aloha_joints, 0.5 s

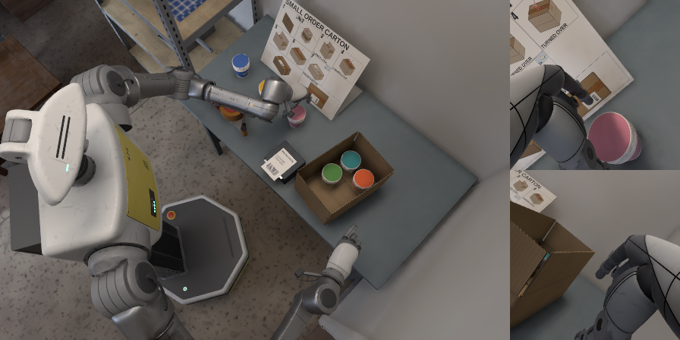R joints 19 56 -51 96 -16 2 69, 626 -233 200, 40 34 -85, 65 55 52, 52, tips 11 4 134, 16 98 136, 7 47 80, -11 43 71. L joints 19 32 -34 96 8 -77 62, 628 295 119, -7 -2 -100, -92 -38 7, 65, tips 10 4 134, 16 -107 135, 7 -47 80, -11 -43 71. Torso joints 902. Base. Camera 389 -329 1374, 1 32 -95, 96 -25 -7
[0.334, 0.552, -0.589, 1.683, 0.140, -1.352, 1.083, 0.63, 0.010, 0.004, 0.134, 0.016, -0.107, 0.135, 0.007, -0.047, 0.080, -0.011, -0.043, 0.071, 0.336, 0.986, -0.892, 1.669, -0.286, 0.032, 1.210, 0.51, 0.011, 0.004, 0.134, 0.016, 0.098, 0.136, 0.007, 0.047, 0.080, -0.011, 0.043, 0.071, 0.902, 0.000, 0.000, 0.000]

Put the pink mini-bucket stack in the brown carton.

[0.322, 0.527, -0.624, 1.573, 0.100, -1.241, 1.110, 0.62, 0.010, 0.004, 0.134, 0.016, -0.106, 0.135, 0.007, -0.047, 0.080, -0.011, -0.044, 0.071, 0.337, 0.987, -0.892, 1.670, -0.286, 0.031, 1.211, 0.50, 0.011, 0.004, 0.134, 0.016, 0.098, 0.136, 0.007, 0.047, 0.079, -0.011, 0.044, 0.071, 0.901, 0.000, 0.000, 0.000]
